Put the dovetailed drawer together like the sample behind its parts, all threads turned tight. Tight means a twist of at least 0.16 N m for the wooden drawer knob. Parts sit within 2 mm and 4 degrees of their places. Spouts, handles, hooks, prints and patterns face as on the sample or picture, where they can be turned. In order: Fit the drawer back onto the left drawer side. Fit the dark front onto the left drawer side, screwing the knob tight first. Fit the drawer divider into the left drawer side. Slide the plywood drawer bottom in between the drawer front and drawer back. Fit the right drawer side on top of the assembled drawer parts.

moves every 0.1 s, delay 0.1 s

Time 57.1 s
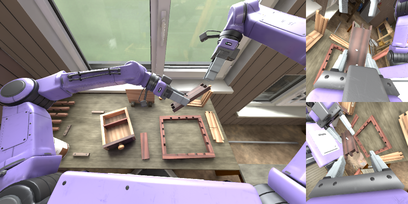C553 R552562327468578447529562573074e600528278 L532577313589540477500450413056e403557301 E503553

R488489493511479505500
R489490494510481505500
R492492495507486504500
R494494497505490502500
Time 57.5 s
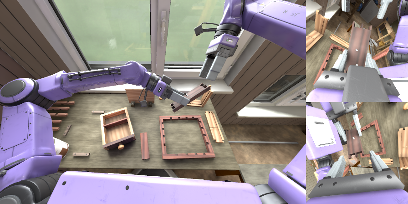C553 R549559325474583450510554584074e598526277 L532577313589540477500450413056e403558301 E503553

R497497498503495501500
hold
hold
hold
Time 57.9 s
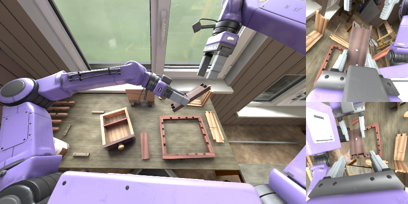C553 R547558324477585452501550587074e598525276 L532577313589540477500450413056e403557301 E503553

hold
R498503498
R497507496500499500500
R496513493e507503498
R495518490
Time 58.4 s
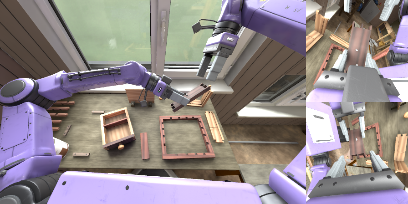C553 R547558323477584452501550587074e598525276 L532577313589540477500450413056e403557301 E503553

R495520489
R495520489
R496515492
R497510494
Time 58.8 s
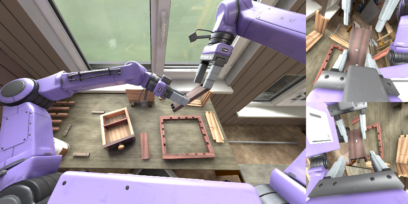C553 R545565320477585452501550587074e602527276 L532577313589540477500450413056e403558301 E503553

R498505497
hold
hold
hold
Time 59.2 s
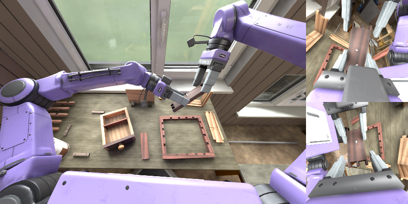C553 R545567319477585452501550587074e603529275 L532577313589540477500450413056e403558301 E503553

R500500499500500500460
R500500499500500500460
R500500499500500500460
R500500500500500500490
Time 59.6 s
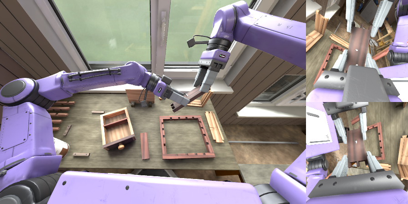C553 R545568319477585452501550587056e603529275 L532577313589540477500450413056e403558301 E503553

R500500500500500500490
R500500500500500500490
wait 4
L500500500500500500517
hold
hold
hold
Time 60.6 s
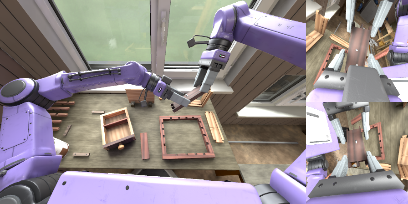C553 R545568319477585452501550587056e603529275 L532577313589540477500450413073e403558301 E503553

L498499501
L494497502
L487494504
L479490506e484503491
L474488509499498502472e483500489
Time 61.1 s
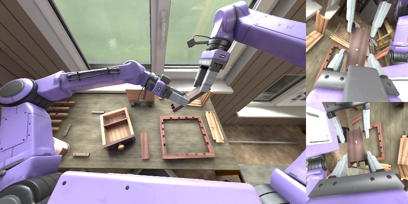C553 R545568319477585452501550587056e603529275 L531577314589540477500450413073e402558300 E503553

L474488512498495505500
L479491515496492509500
L486494517495488513500
L492497520494486516500
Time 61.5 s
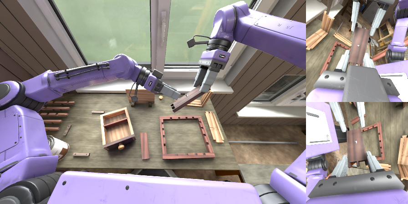C553 R545568319477585452501550587056e603529275 L523573317588543480506448414045e397556296 E503553

L496499523494484517500
L497502526494483518500
L497504528494483518500
L497507530494483518500
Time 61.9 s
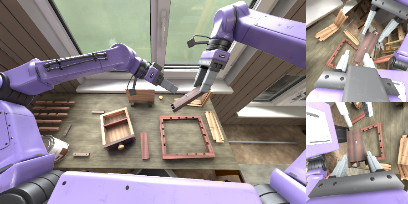C553 R545568319477585452501550587056e603529275 L520573324581557490529446421045e399545294 E503553

L497509531493483518500
L496512532493483518500
L496515533493483518500e531479503
L496518533494483518500e533483504
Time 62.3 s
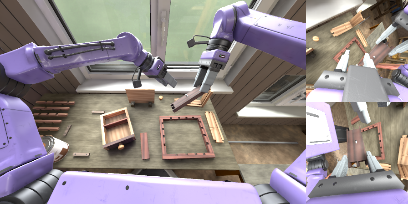C553 R545568319477585452501550587056e603529275 L519575334569572500554448433045e407535294 E503553

L496522533494483518500
L496526533494483518500
L495530532494483518500
L495534531494483518500
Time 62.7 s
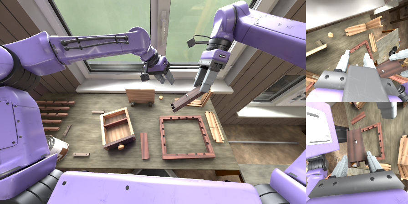C553 R545567319477585452501550587056e603529275 L518582345553585505574457449045e419530296 E503553

L495539530494483518500
L495545529494483518500
L495551527494483518500e546518514
L495557524494483518500
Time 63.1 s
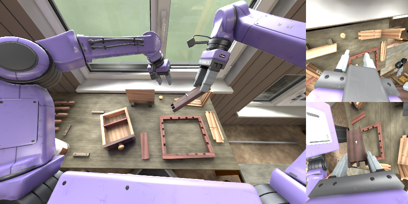C553 R545567319477585452501550587056e603529275 L516594355533594507590470468045e433530299 E503553

L495562522494483517500
L495563518494484516500
L496561515495485515500
L497553511496488512500
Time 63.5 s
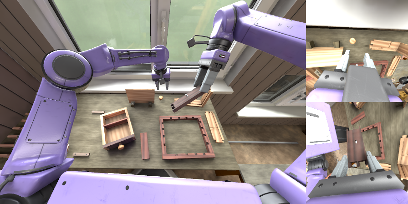C553 R545568319477585452501550587056e603529275 L514613363513599504598487487045e448539304 E503553

L498541507497491509500
L499527504498495506500
hold
L500506500
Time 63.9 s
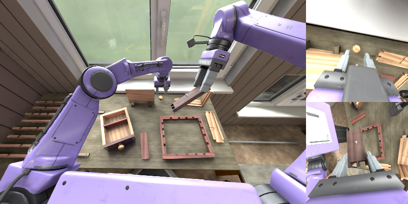C553 R545568319477585452501550587056e603529275 L513628366501600500600499499045e459550305 E503553

hold
hold
hold
hold
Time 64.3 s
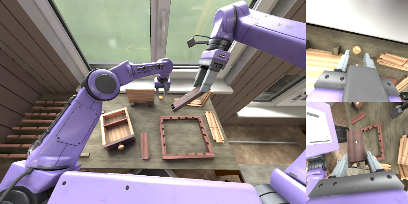C553 R545568319477585452501550587056e603529275 L513629366500600500600500500045e460551305 E503553

L500504500
L500509500
L500516500
L500521500
L499523500e499514503
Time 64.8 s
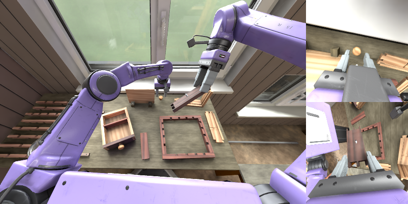C553 R545568319477585452501550587056e603529275 L513633366500600500600500500045e460553306 E503553

L499522500
L500517500
L500511500
L500506499
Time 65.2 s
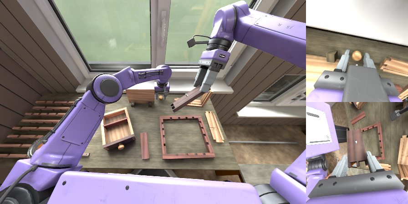C553 R545567319477585452501550587056e603529275 L513639366500600500600500500045e460557307 E503553

hold
hold
hold
L500500500500500500460
L500500500500500500460
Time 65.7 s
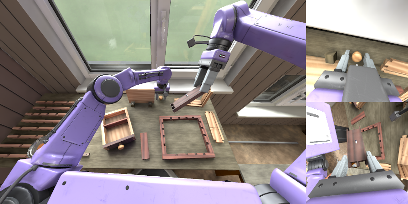C553 R545567319477585452501550587056e603529275 L513640366500600500600500500045e460557307 E503553

L500500500500500500466
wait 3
R500500500501499501500 L500495500
R500501501503497502500 L500489500
R501503501507495504500 L501478499501499499500
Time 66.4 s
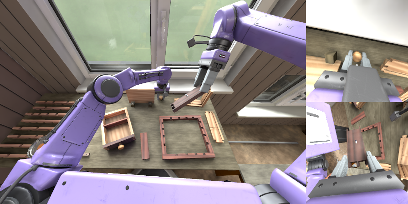C553 R545568319477585452501550587056e603529275 L513640366500600500600500500028e460557307 E503553

R501504502510493506500 L501467497501498499500
R501506502514491508500 L502454494501496498500
R501506502516489509500 L503444492502494497500
R502507503518488510500 L505438488503492495500e483456489
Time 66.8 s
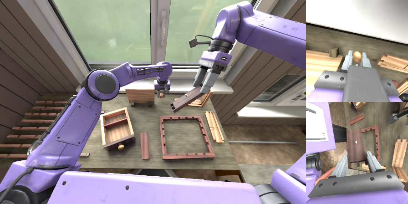C553 R545569319475588459492541591056e606530274 L514631365501600501600499501028e459551306 E503553

R502507503518488510500 L507435484503491494500e482454485
R501507503518488510500 L508434480503489494500e482455482
R501507503518488510500 L509435477504488494500
R501507503518487510500 L510437472504487493500
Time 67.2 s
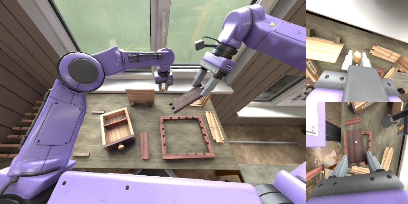C553 R546571320470592473476520595056e613534269 L516611361506600505599493511028e453536301 E503553

R501506503518488510500 L512439468505487492500
R501506503518488510500 L514443462505486491500
R501505503518488510500 L515448458506485491500e486459462
R501505502517489509500 L517454453506483491500
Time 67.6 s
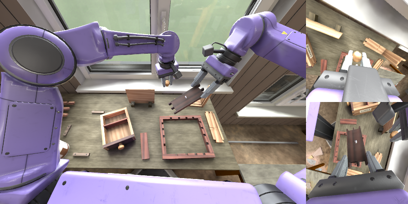C553 R546574322463592487462497592056e619539265 L519591351513598513595484525028e449521291 E503553

R501504502515490508500 L517460450506482490500
R500503501511492506500 L518469448507481489500
R500502501508494505500 L518476448507481489500e497470449
L517484451507481489500e498476454
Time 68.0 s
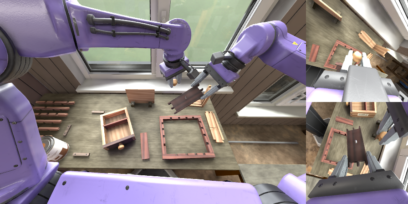C553 R546575322455589498453478585056e623544260 L525577336521595523586471541028e445508276 E503553

L516490455507481489500e497482461
L513496462507482489500e498487467
L510500469506484490500e500491473
L507502479504488493500e501494481
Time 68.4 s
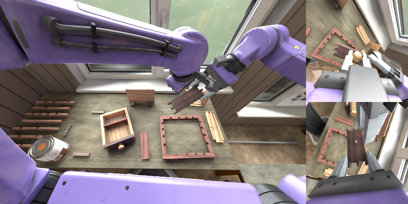C553 R546576322453588500451473583056e624545259 L530573321525590537571457555028e445501262 E503553

L505502487503492495500e501497489
L503501494e500499497
Le498501502
L500499499500499499500e496501505
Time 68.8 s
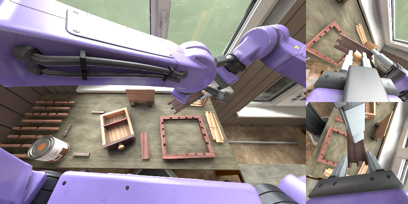C553 R546576323453588500451473583056e624545259 L532573315527586543562450561028e445500257 E503553

Le496502507
Le496502508
L500500499
Le498502506
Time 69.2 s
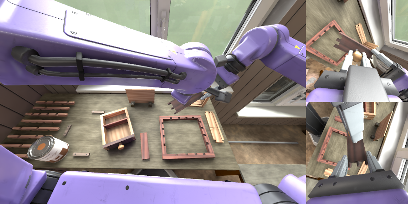C553 R546576322453588500451473583056e624545259 L532573315527586544561449561028e444500259 E503553

hold
hold
hold
L500501501
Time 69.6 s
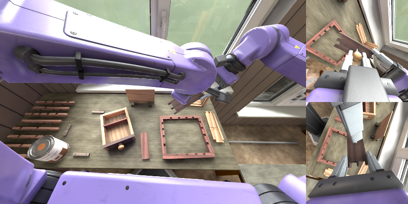C553 R546576322453588500451473583056e624545259 L532573315527586544561450561028e443500260 E503553

L501503502
L501507503
L502509504
L502510505
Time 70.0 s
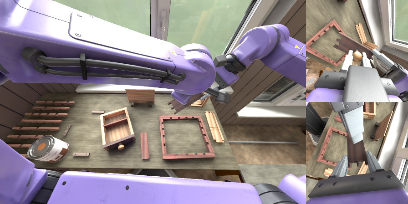C553 R546576322453588500451473583056e624545259 L533574315527586544561449561028e444501261 E503553

L503510505
L503509504
L502507503
L501505502
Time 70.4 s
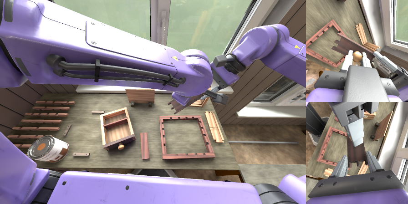C553 R546576322453588500451473583056e624545259 L534578317527586544561450561028e446501262 E503553

L501503502502503502504
L500503501507519510500e495505516
L500502501513538520500e486513534
L500502501517554528500
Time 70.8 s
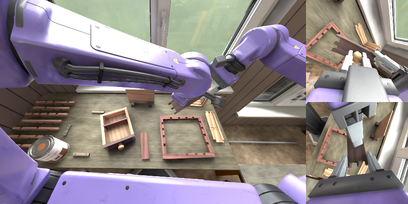C553 R546576323453588501451473583056e624545259 L534578317527585544569450553028e446502263 E503553

L500501501519561532500e482521543
L500501501520563533500
L500501500520564533500
L500501501520564533500
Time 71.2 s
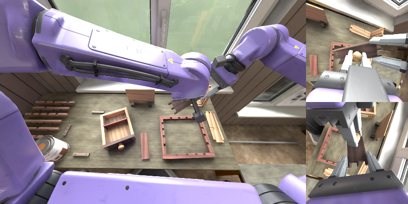C553 R546576323453589500451474583056e624545259 L534578317527585544596481478028e440508278 E503553

L500501501520564533500
L500501501521564533500e494520526
L500501501521564533500
L500501500521564533500e495523526
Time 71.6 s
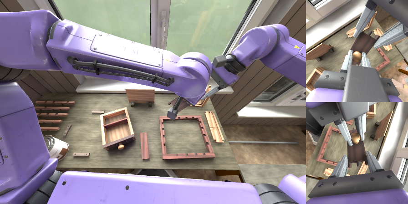C553 R546576323454589501451474583056e624545259 L534578317527585544565518426028e437513284 E503553

L500501501520564533500
L501501500520564533500e497524524
L501501501520564533500
L501501500521564533500e499524520
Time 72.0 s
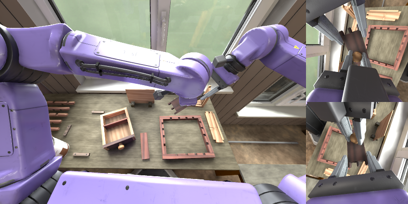C553 R546576323454589500451474583056e624545259 L534579317527585544491548413028e436520291 E503553

L500501500521564533500
L500501500520564533500e500525518
L500501500520564534500
L500501500520564534500e502525517
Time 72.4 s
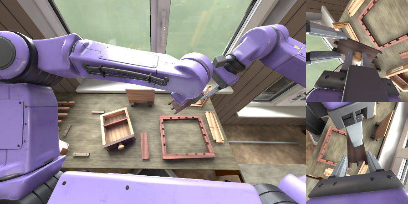C553 R546576322453588500450474583056e624545259 L534578317527585545424547456028e435527297 E503553

L500502501519561532500
L500502501514545523500
hold
L500501500
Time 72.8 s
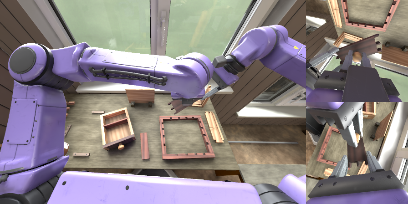C553 R546576323453588500451474583056e624545259 L534579317528585544404521519028e435534302 E503553

L500501500501503502500
hold
hold
hold
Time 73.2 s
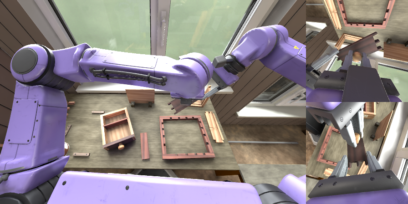C553 R546576323453588501451473583056e624545259 L534579317528585544405519524028e435535302 E503553

L500501500500500501510
L500501500500500501507
hold
L500500500
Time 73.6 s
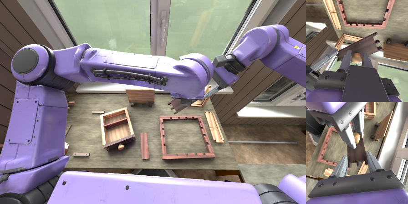C553 R546576322453588500451473583056e624545259 L534579317527586544405518524035e436535302 E503553

L500500500496489494500
L500500500490470484500e499492495
L500500500484452475500
L500499499481441470500e499482488
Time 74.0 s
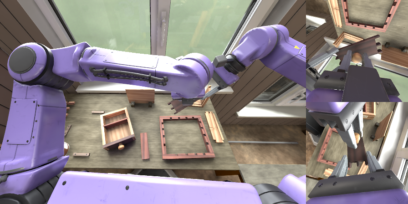C553 R546576322453588500451473583056e624545259 L534579317527586544404527506035e436533301 E503553

L500499499480438468500
L500499499480437468500e500479485
L500500500480437468500
L499500500479436468500e502479483
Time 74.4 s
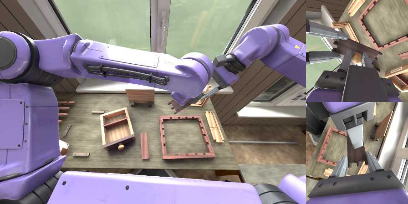C553 R546576322453588500451473583056e624545259 L534579317527585544438551440035e435527297 E503553

L499500500479436468500
L500499500479436467500e503479481
L500499500480437467500
L500499500480437467500e505479479
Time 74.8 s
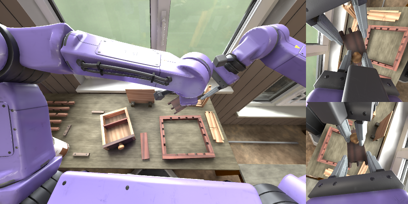C553 R546576322453588500451473583056e624545259 L534579317527586544513542410035e436520291 E503553

L500500500480437468500
L500500499479436468500e507480476
L500500500479436468500
L500499500480436467500e509481473
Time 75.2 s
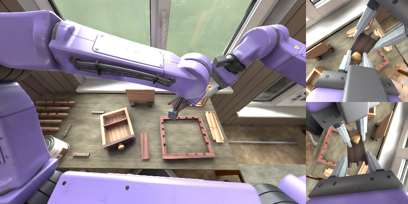C553 R546576322453588500451473583056e624545259 L534579317527586544579506439035e438513284 E503553

L500499500480437467500
L500499500480437467500
L500500499480437467500e513484468
L499500500480437468500
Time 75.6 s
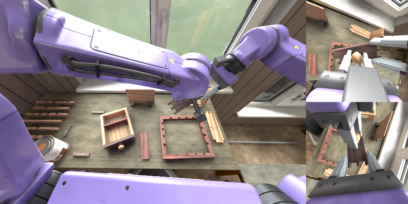C553 R546576322453588500451473583056e624545259 L534579317527586544594466508035e442506274 E503553

L500500500483447473500
L500499500489466483500
L500499500
hold
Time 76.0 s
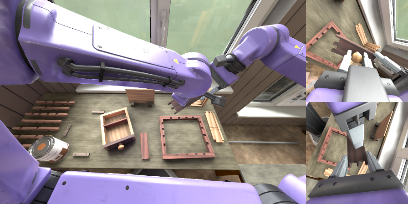C553 R546576323453588500451473583056e624545259 L534579317527586544562450560035e446502265 E503553

L499500500500500499489
hold
L500500499500500500500
L500500500
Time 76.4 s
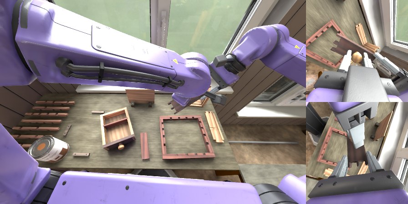C553 R546576322453588500451473583056e624545259 L534579317527585544560449561035e446502264 E503553

hold
L500500500500500500493
L500500500503511505500
L500500500509530515500e491506518
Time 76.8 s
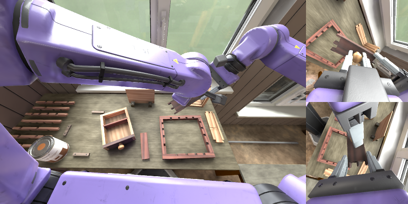C553 R546576322453588500451473583056e624545259 L534579317527586544560449561028e446502264 E503553

L500500500515548525500e486511529
L500500500519559530500
L500500500520562532500e485518535
L500500500520563532500
